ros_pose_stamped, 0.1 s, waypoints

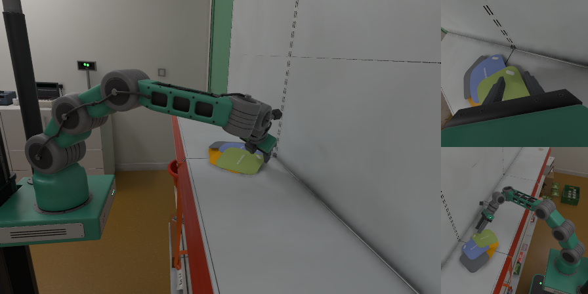R 693 3 1100, 36 63 -68, 66 -70 -29, 50. Camera 368 -813 1417, 21 92 -33, 98 -20 6
pose: {position: {x: 0.6934, y: 0.0030, z: 1.1005}, orientation: {x: -0.872, y: -0.285, z: -0.296, w: 0.266}}
gripper: {position: 0.0498}

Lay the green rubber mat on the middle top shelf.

pose: {position: {x: 0.6935, y: 0.0029, z: 1.0968}, orientation: {x: -0.872, y: -0.289, z: -0.292, w: 0.264}}
